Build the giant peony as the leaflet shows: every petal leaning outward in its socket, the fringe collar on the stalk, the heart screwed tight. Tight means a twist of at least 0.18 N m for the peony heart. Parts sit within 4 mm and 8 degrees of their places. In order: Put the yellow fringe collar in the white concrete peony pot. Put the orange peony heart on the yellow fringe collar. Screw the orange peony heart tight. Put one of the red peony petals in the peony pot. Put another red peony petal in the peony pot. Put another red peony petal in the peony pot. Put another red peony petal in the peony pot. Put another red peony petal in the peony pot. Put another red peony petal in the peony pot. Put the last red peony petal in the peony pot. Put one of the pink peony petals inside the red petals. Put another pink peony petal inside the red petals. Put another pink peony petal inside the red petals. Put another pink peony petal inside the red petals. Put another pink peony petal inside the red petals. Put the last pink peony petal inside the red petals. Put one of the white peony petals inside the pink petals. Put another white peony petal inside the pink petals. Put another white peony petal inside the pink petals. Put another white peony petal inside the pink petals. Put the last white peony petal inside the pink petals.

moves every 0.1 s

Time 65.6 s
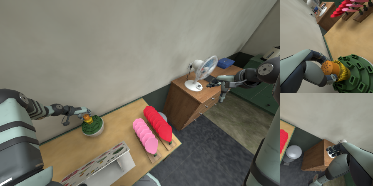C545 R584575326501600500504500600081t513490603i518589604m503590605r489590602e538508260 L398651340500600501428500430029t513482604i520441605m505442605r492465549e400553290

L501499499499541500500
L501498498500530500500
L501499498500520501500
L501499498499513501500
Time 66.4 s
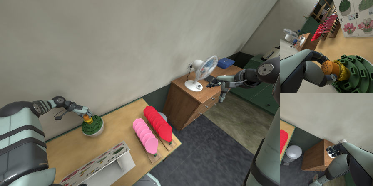C545 R584575326501600500504500600081t513490603i518589604m503590605r489590602e538508259 L399651340500600500401500487029t513482604i520440605m505441605r491465547e398567291

L501499498500497501500t500488498i499508499m500506498
L501498498500492501500t500498500i500501500m500501500
L501498499499482500500t501500500i500499500m500499500
L500499499500472500500t501501500
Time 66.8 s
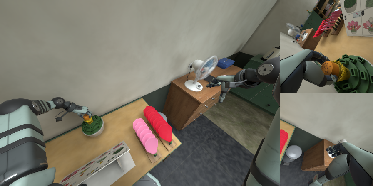C545 R584575326501600500504500600081t513490603i518589604m503590605r489590602e538508260 L399651340500600500404500473031t512484605i520440606m505440606r491465547e399563292

L500498498500459501500i500499500m500499500
L501498498500448501500t501501500i500499500m500499500
L502498498500444501500t501504500i500496500m500496500
L502498498500444501500t501507500i499492500m500492500r500501503
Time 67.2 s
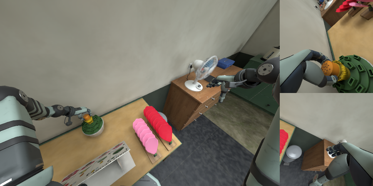C545 R584575326501600500504500600081t513490603i518589604m503590605r489590602e538508260 L399651340500600499447499415035t513486604i520437606m505438606r491465547e403547290

L501498498500444501500t500508500i499491500m500491500r500501504
L501499499501444501500t500505500i500494500r500501504
L502499499501448501500i500498500r500501505
L502498499501451500500r500501505
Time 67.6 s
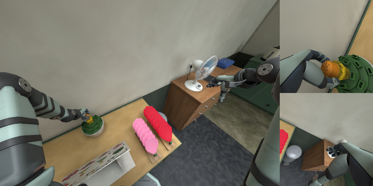C545 R584575327501600500504500600081t513490603i518589604m503590605r489590602e538508260 L399651340499600499528499404051t513492605i520429606m505430606r492466552e414538292

L502498500501453500500
L502499500500452500500t500499500r500500502
L501500500500449500500
L501501499500446501500
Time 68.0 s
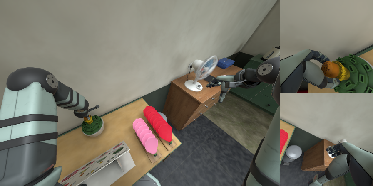C545 R584575326501600500504500600081t513490603i518589604m503590605r489590602e537508260 L399650340500600499586499449050t513492604i520429606m505429606r492466555e428540299

L501501499500443501500
L500500499500442501500
L500500498500447501500
L500500498500457501500
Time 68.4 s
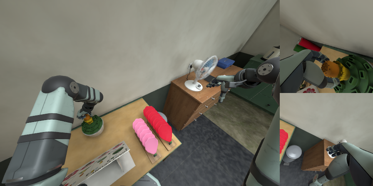C545 R584575326501600500504500600081t513490603i518589604m503590605r489590602e537508260 L399650340499600499598501522050t513492604i520429606m505429606r492466555e435552305

L500500497500471500500
L501499497501486500500
hold
L500499499500500500500
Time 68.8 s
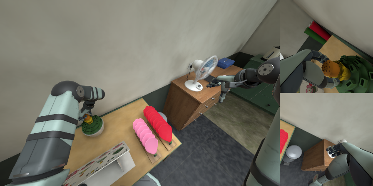C545 R584575326501600500504500600081t513490603i518589604m503590605r489590602e538508259 L400650340499600500583501556050t513492604i520429606m505429606r492466555e435557306

hold
hold
hold
Lt500499500i500499500m500501500
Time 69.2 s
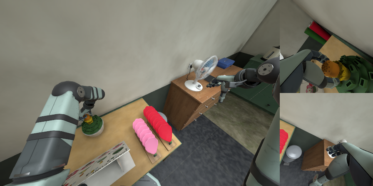C545 R584575326501600500504500600081t513490603i518589604m503590605r489590602e538508259 L399650340499600500583501556050t513492604i520429606m505429606r492466555e435558306

L500499498500502500500t500495500i500503500m500505500
L500499498500503500500
L501499499500505500500t499495500m500506500
L501499499500508500500t499496500i500504500m500506500
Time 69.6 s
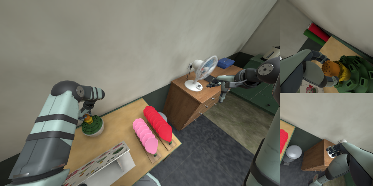C545 R584575326501600500504500600081t513490603i518589604m503590605r489590602e538508260 L399650340499600500586501552042t513488605i520432606m505434606r492466555e435557306

L500499499500515500500t500496500i500505500m500506500
L500499498500524500500t500496500i500505500m500506500
L501499499500535499500t500496500i500506499m500501499
L501499500500543499500t500496500i500507499
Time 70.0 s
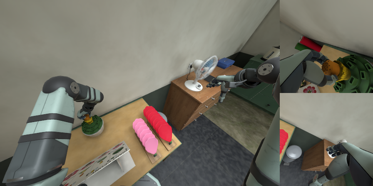C545 R584575326501600500504500600081t513490603i518589604m503590605r489590602e538508260 L399650340499600499598501518033t513483605i520437606m505439606r492466555e434550304

L501499500500548499500t500496500i500502500
L502498500500549500500t500499500m500502500
L502498500500549500500t501491498i499506499m500506499r500500499
L502498500500549499500t502484496i499511498m500511497r500500497
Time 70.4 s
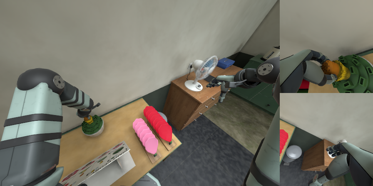C545 R584575326501600500504500600081t513490603i518589604m503590605r489590602e538508260 L399650340499600499584500446032t512481605i520436606m505437606r492466555e429540299

L501498499500548499500t502480494i499512497m500513496
L501498499500548500500i499512497
L501498499500549500500r500500498
L501497500500549500500r500500498
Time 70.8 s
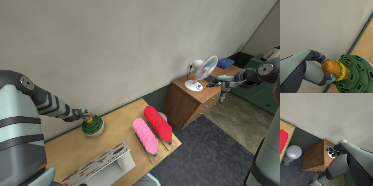C545 R584574326501600500503500600081t513490603i518589604m503590605r489590602e538508260 L399651339499600499526499403029t512480604i520438605m505438606r492466552e413538291

L502497500500549500500r500500498
L502498500500550499500r500500498
L503498500500550499500
L503498500500549499500i499510498r500499498
